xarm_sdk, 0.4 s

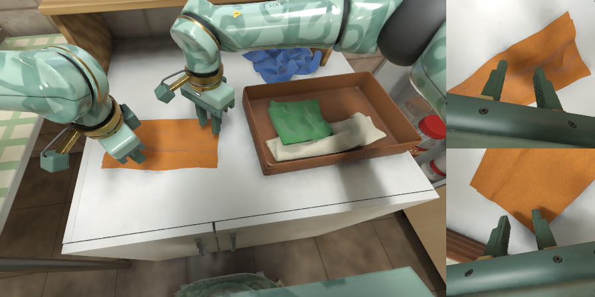R 530 -17 48, -11 0 -99, 75 66 -8, 32. L 473 151 64, 13 0 -99, 80 59 10, 38. Base. Head -8 60. Camera 237 -9 441, 49 -7 -87, -14 -99 0
right.set_servo_cartesian([530.4, -17.2, 47.9, -175.1, -4.4, 130.7])
right.set_gripper_position(247)
left.set_servo_cartesian([472.7, 151.1, 64.1, 174.2, 4.2, 125.8])
left.set_gripper_position(295)
base.move(0.0, 0.0, 0.0)
head.move(-7.9, 60.0)

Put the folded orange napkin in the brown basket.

right.set_servo_cartesian([547.4, -17.8, 46.7, -175.7, -8.4, 146.5])
left.set_servo_cartesian([459.8, 108.6, 63.8, 174.5, 9.0, 141.6])
base.move(0.1, 0.1, 0.0)
